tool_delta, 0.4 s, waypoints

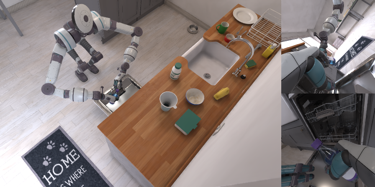R -166 1875 1009, 37 67 64, 81 9 -57, 6, tips 22 43 149, 30 75 150, 7 64 151. L -148 1884 1117, 4 76 -65, 51 55 66, 72, tips 21 -12 153, 30 -104 155, 6 -104 155. Base. Camera 2147, 5 87 49, 100 -5 0

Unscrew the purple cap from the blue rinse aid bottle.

R500500499499500501494t508543478i500483495m500490495 L479483488510510541501t500500500i500500500m500500500 B500500500
